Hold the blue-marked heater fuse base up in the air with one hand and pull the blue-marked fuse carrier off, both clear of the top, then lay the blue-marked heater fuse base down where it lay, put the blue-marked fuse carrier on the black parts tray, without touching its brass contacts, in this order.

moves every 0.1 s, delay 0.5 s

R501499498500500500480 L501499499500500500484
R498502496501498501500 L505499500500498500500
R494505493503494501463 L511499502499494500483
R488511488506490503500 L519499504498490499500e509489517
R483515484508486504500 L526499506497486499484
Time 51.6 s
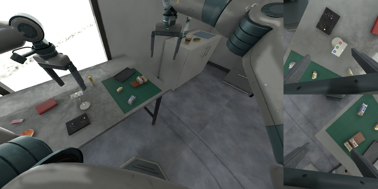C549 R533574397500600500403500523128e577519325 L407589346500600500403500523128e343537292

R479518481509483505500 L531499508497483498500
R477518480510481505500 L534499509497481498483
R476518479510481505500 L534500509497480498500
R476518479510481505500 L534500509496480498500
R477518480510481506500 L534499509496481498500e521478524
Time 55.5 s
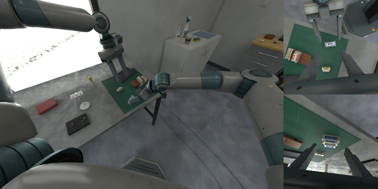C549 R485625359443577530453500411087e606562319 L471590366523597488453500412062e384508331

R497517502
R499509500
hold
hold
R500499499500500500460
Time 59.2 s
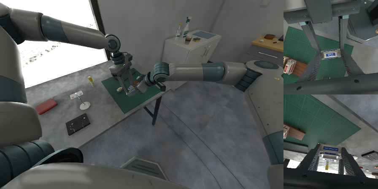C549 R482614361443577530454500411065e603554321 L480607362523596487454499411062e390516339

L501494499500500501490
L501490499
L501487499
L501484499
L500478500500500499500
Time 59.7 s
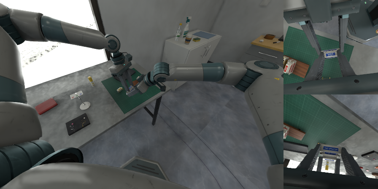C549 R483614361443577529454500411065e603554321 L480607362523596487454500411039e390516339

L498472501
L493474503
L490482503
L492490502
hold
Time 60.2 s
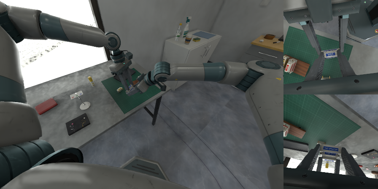C549 R483612361442576530454500411065e604553321 L480603362522597488454499411039e390515338

hold
hold
hold
R501511499 L497499507500499500500
R501525499 L493500517500497500500
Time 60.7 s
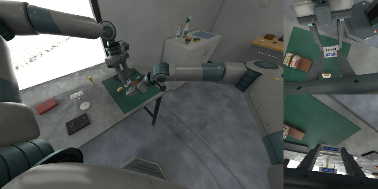C549 R482614361443577530454500411065e603554321 L477596363523596488454500411039e386513336

R500542499 L488500530500494500500e501504502
R500549499 L485501538501492500500
R500546498 L482500544501491500500
R501537498501501501500 L481499546501491501500
R501525498 L480499548501491501500
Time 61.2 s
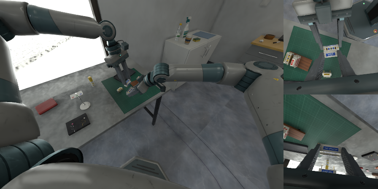C549 R483617361443577529454500411065e603556321 L476596366523596488455500411039e386513336

R502517499 L480499548501491501500
R502509499 L480500549501490500500e513507511
R501504499500500500522 L480500549501490500500
L481501548501490500500
L481501548501490501500
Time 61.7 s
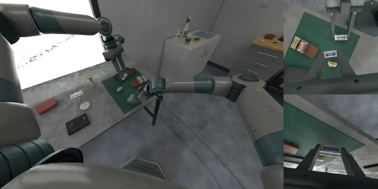C549 R482636360443576530453500412065e602570320 L468596386525596491467499406039e387516338

L480503548501490501500
R501497498 L481506548501490501500
R504488497 L482514545501490501500e526519516
R508477495 L484522540502490500500e525521517
R513463492 L488534529502491500500e519525515
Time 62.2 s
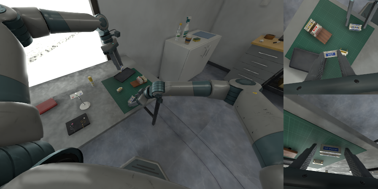C549 R483639361443576530453500412087e602572319 L459597408526596494481499402039e393520342

R517453490 L492542519501492500500e514528511
R518447490e520458495 L497546508501494501500
R518448490 L500543503501496501500
R515458491 L501534499501497501500
R511469493 L500524499501498500500
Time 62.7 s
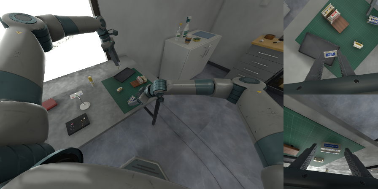C549 R485632359443576530453500412087e605568318 L451605427526596498496499400039e402528349

R506482495 L500513499
hold
hold
L501498498
hold
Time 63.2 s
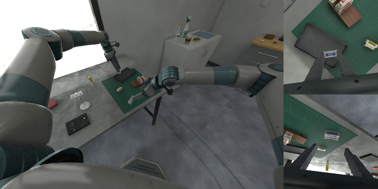C549 R492612356443576531453500412087e613552316 L450623430525597501503500400039e404537351

L501499498
L501507498500499500500
L501515498
L501518498
L501515499
R501499499 L501511498
L501508498
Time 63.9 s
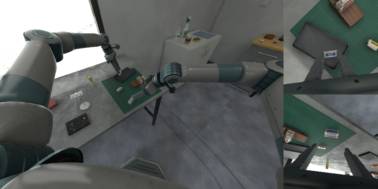C549 R492610355443576530453500412087e613550316 L450624430526597501503500400039e403539351

hold
L500501498500500500523
hold
hold
L501499499
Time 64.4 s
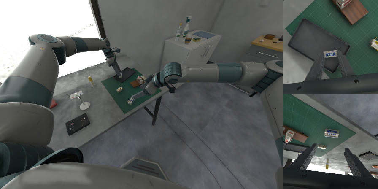C549 R492610355443576530453500412087e613551315 L450632430526597501504500400039e404543352

L501497499
L500490499
L499479498e503490501
L498466498e502483500
L498457498e501479498
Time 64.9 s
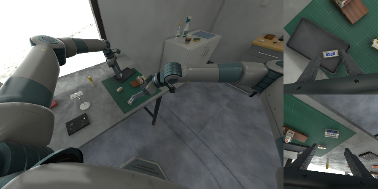C549 R492610355443576530453500412087e613551316 L450633430526597501504500400062e404543352

L497453498e501479498
L497455498
L498463498
L499473499
L499485498
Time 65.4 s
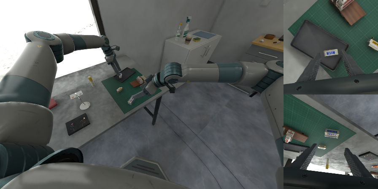C549 R492610355443576530453500412087e613551315 L450623430526597501504500400062e403537351

L500492499
hold
hold
hold
hold
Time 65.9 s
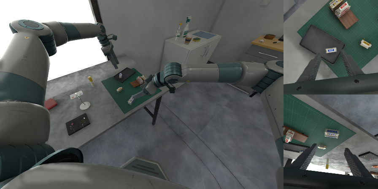C549 R492610355443576530453500412087e613551316 L448608430526597501504500400062e402530349

hold
hold
hold
hold
hold
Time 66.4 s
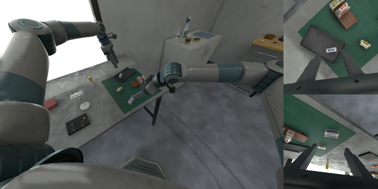C549 R492610355443576530453500412087e613551316 L448608430526597501504500400062e402530349

hold
hold
hold
hold
hold
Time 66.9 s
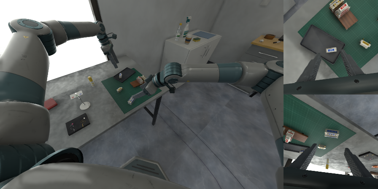C549 R492610355443576530453500412087e613551316 L448608430526597501504500400062e402530349

done
